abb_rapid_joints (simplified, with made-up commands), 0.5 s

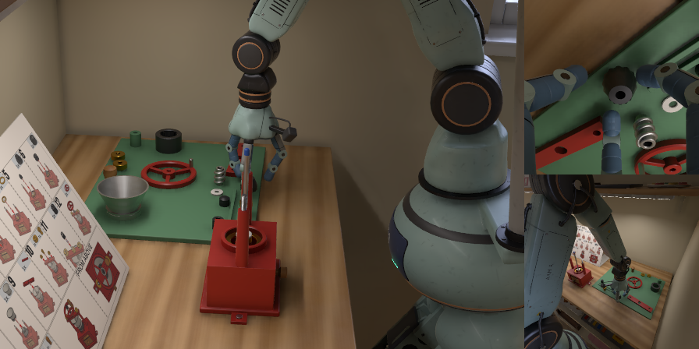R joints 12 16 130 4 27 -34, 338 -74 36, -1 1 -100, 95 32 0, 48, tips 0 -32 147, 28 16 147, -28 16 147. Torso joints 269. Base. Camera 312 1267 692, 0 -90 -44, -100 -3 4
MoveAbsJ [11.9,15.9,129.7,4.2,26.8,-33.9], v10, fine, tool0;
g_MoveTo 48.1;
Set_thumb [0.0,-32.0,147.0];
Set_index [27.7,16.2,147.0];
Set_middle [-27.8,15.9,146.9];
Set_torso [269.0];
Set_base [0.0,0.0,0.0];

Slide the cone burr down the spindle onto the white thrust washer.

MoveAbsJ [11.5,16.0,129.5,3.9,26.9,-41.3], v10, fine, tool0;
g_MoveTo 48.0;
Set_thumb [0.0,-32.2,147.0];
Set_index [27.4,16.2,147.1];
Set_middle [-28.2,15.8,146.8];
Set_base [0.0,-0.1,0.0];
